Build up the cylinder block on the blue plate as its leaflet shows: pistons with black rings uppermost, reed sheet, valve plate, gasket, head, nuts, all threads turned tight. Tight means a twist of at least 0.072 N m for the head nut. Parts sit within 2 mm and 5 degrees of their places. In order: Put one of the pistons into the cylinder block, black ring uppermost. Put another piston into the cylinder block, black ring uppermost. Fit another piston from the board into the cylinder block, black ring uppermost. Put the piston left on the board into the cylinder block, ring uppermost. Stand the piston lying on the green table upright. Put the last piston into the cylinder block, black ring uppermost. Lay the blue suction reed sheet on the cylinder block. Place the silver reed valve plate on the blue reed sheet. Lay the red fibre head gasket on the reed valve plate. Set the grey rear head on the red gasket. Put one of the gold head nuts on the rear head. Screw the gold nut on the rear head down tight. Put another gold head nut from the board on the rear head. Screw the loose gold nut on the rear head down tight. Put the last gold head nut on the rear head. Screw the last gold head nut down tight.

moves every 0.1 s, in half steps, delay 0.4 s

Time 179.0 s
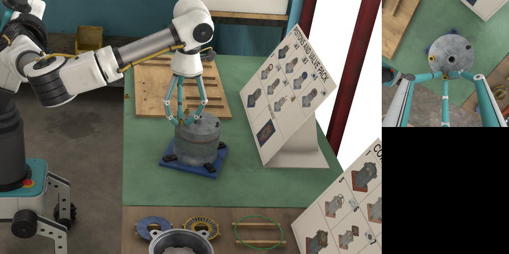C532 R509691568500600500538500408019t500484700i514508699m486508700e431653541

R499498501500430500500t500504498i496497498m505498498
Rt500508497i492495496m509495496
Rt500512496i488492494m512493494
Rt500512496i488492495m513493495
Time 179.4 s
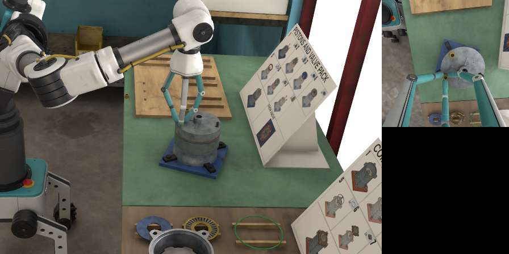C532 R509691568500600500594500466012t500488700i511506700m489506700e432654541

Rm512493495
R499496501500508500500e499494501
R499496501500550500500e499494501
R499496501500596500500
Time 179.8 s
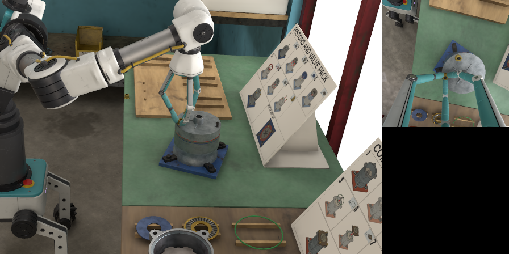C532 R509691568500600500598500479008t500490699i509506699m491505699e432654541

R499496501500634500500
R499496501500652500500
R497496503500660500500e501496501
R497496503499664499500
